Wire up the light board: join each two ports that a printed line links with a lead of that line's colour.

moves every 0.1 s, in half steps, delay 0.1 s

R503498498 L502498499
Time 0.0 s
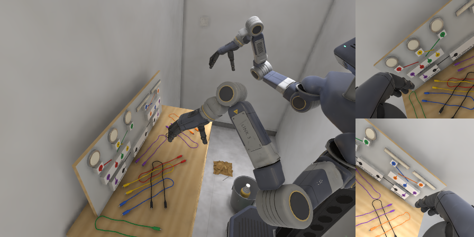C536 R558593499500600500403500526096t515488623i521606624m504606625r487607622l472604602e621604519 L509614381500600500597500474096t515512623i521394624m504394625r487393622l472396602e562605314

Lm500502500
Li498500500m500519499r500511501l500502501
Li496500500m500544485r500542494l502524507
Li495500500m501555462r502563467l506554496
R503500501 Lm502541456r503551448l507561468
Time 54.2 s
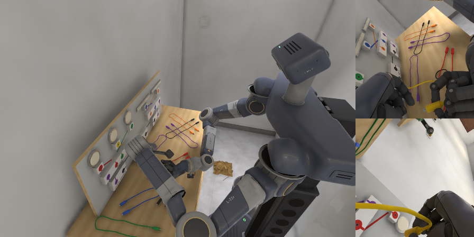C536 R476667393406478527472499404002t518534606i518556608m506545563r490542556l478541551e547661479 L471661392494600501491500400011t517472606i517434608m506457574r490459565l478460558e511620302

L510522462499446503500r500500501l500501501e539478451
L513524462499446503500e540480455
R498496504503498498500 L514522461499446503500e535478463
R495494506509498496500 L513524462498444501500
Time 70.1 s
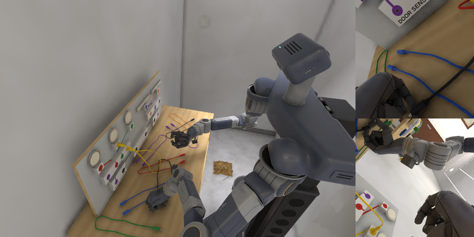C536 R491660430402481489511500401011t518528606i518565607m506543574r490540566l479539560e610674489 L477719374500599487600500506003t518466606i519441608m506457574r490460566l478461560e515646308

Lt500500499i500501499
Lt501496497i501505497m500500498r500500498l501499498
L504504499t501492495i501508496m500500497r500500497
Lt501491495i501509496m500500497l501500497
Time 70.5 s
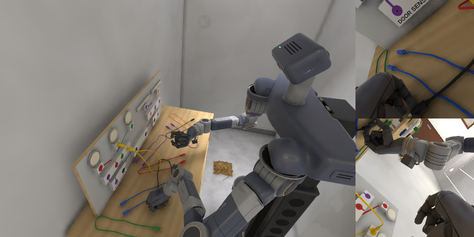C536 R491660430402481489511500401011t518528606i518565607m506543574r490540566l479539560e610674489 L477719375501599487600500506001t518466605i519442606m506457573r490460565l479461559e515646308

Lt501491496i502509496m500500497r500500497l501500497
Lm500500497r500500497
Lm500500497r500500497l500500498
Lt501491496m500500497r500500497l500500498
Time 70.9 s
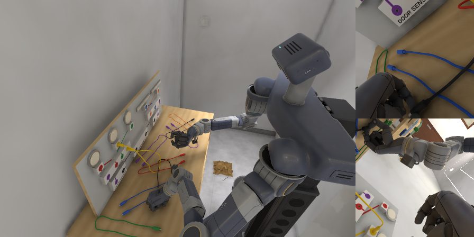C536 R491660430402481489511500401011t518528606i518565607m506543574r490540566l479539560e610674489 L477719374501599487600500506000t518464605i519443606m507457569r490460561l479461555e515646308

Li501509496m500500497l500500498
Lm500500497r500499497l500499498
L503496501
L504488502500502500500m500499497l500499498e494490499
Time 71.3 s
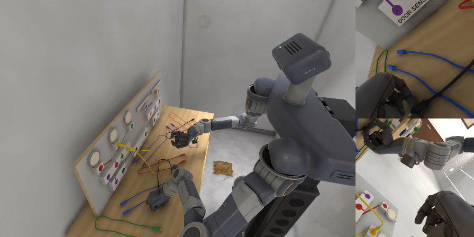C536 R491660430402481489511500401011t518528606i518565607m506543574r490540566l479539560e610674489 L477719374501599487600500506000t518464605i520443607m507457566r490459558l479460553e515646308

L502474503500504500500r499499499e492482498
L503462508500508500500e491476494
L503450515501516502500
L504446524503526501500m500499499r500499499l500499499
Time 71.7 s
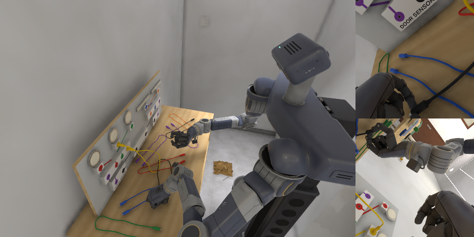C536 R491660430402481489511500401011t518528606i518565607m506543574r490540566l479539560e610674490 L478713376500599487600500501000t518464605i520443607m507456563r490458557l478459551e513641306

L505444535502536499500
L505446543502544499500e487454495
L505446550503552501500e487450495
L507448551504554499500e489450495
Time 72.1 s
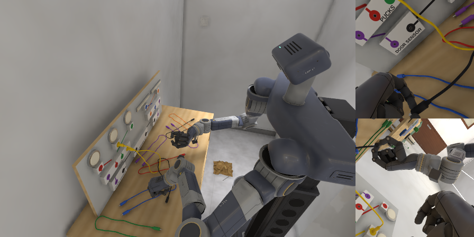C536 R491659430402481489511500401011t518528606i518565607m506543574r490540566l479539560e610674489 L478701384497599489596500472001t518464605i520443607m507455562r490458556l478458551e511632305

L507448551504554499500e490452500
L505448553503556498500e490450502
L506450554503556498500e487444509
R503500498 L505450553503554498500
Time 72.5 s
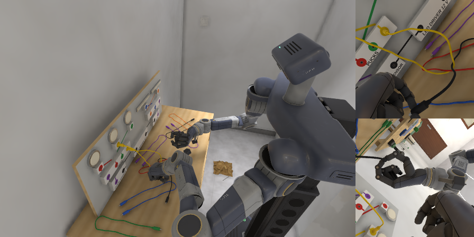C536 R491660430402481489511500401011t518528606i518565607m506543574r490540566l479539560e610674489 L479691394494600492580500440001t518464605i520443607m507455562r490458556l478458551e509624305

R502504492 L507450551503554498500
R497504482 L507448551503554498500
R497508471 L505450550502554499500
R495512465 L504454548501552497500
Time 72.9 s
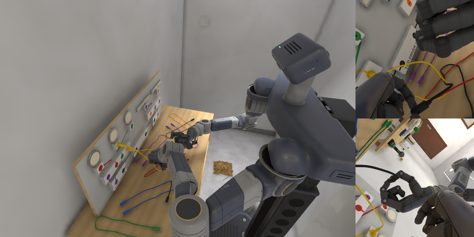C536 R491660428402481489511500401011t518528606i518565607m506543574r490540566l479539560e609675489 L480680406493600497549500413001t518464605i520443607m507455562r490458556l478458551e506612309

R495512462 L504460541501544497500
R495512465 L506468533502534499500e490510521
R497510468500498500500 L506478523502524499500e493508515
R498506477 L505486514502516499500e495508513
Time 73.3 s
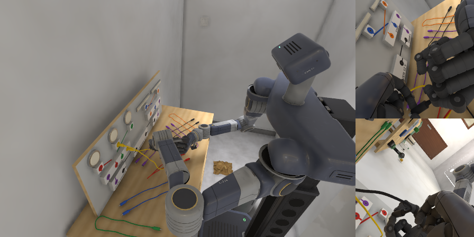C536 R489663421402481489511500401011t518528606i518565607m506543574r490540566l479539560e605678485 L480672416494600499518500402001t518464605i520443607m507455562r490458556l478458551e504612315

R501502487
hold
L502498499
hold
